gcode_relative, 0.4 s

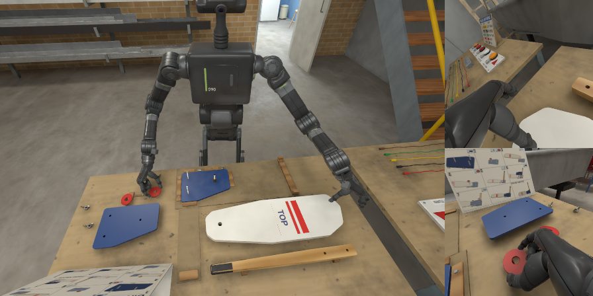R 372 -324 17, 41 49 -77, 76 -64 -1, 34, tips 15 12 124, 14 79 125, 6 43 69, -10 40 61, -21 40 56. L 481 533 113, 14 -3 -99, -22 -97 0, 96, tips 15 12 123, 21 -106 124, 4 -106 125, -13 -107 122, -28 -104 102. Base. Camera 926 22 863, -71 -1 -70, -2 100 0

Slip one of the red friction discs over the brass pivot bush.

T1 G91 G1 X0.1 Y0.1 Z7.3 A0.0 B0.0 C0.0 S18.9
T1 M100 (index) 0.5 -0.9 0.6
T1 M100 (middle) 0.0 0.1 -3.4
T1 M100 (ring) 0.1 0.9 -2.9
T1 M100 (little) -0.6 0.2 -2.4
